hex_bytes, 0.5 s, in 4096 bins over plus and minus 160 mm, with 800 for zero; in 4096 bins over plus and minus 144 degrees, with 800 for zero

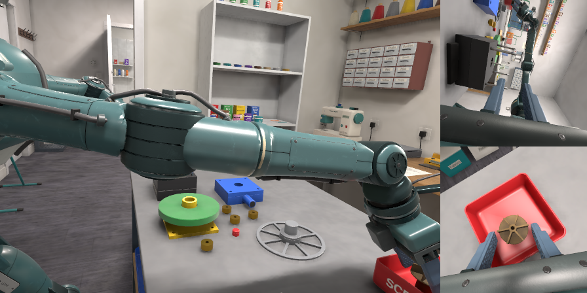R 339 273 375, 53 85 1, 2 -1 -100, 58. L -159 199 870, 34 -1 -94, 1 -100 1, 30. Base. Camera 323, 1 22 97, 100 -6 0

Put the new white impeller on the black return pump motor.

826809660800800800788800800800800800800BAB800800800
